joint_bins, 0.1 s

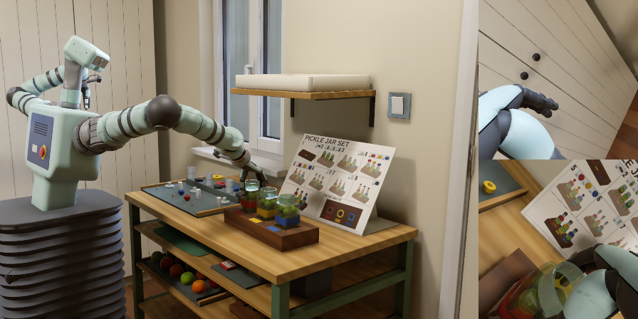R joints 90 110 -98 112 -115 40 -151, 477 -470 117, -1 0 -100, 100 -10 -1, 52, tips 13 7 105, 18 71 105, 4 72 105. L joints 124 127 -77 131 -160 155 -160, 306 467 346, 0 -1 -100, -41 -91 1, 81, tips 13 10 103, 18 -89 104, 3 -90 105. Torso joints 198. Base. Camera -529 -1642 525, 62 76 -19, 78 -63 -1

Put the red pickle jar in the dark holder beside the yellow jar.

128 127 128 127 127 127 129 119 128 128 128 128 128 128 128 128 128 128 128 128 128 128 128 128 255 128 128 128 128 128 128 128 128 128 128 128 128 128
